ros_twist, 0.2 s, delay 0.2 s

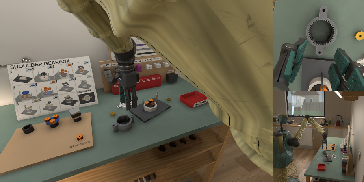R 293 -650 949, 1 0 -100, 23 -97 0, 51. Camera 365 -162 1263, -20 -86 -47, -97 24 -3

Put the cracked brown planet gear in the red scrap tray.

twist: {linear: {x: -0.179, y: -0.059, z: -0.001}, angular: {x: 0.05, y: 0.01, z: -1.59}}
gripper: {position: 0.031}
